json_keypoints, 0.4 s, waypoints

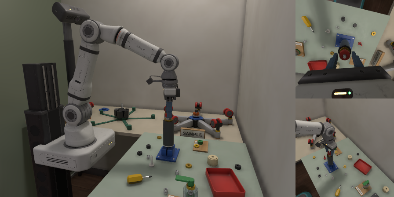R 523 28 203, -1 0 -100, -28 96 0, 45. Camera 704 -822 465, -30 93 -22, 95 31 -1
{"arm": {"points": [524.6, 28.6, 323.2, 532.5, -2.6, 203.2, 514.5, 59.4, 203.3]}}

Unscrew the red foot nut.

{"arm": {"points": [524.9, 28.7, 323.6, 526.6, 18.4, 203.6, 520.7, 38.7, 203.6]}}
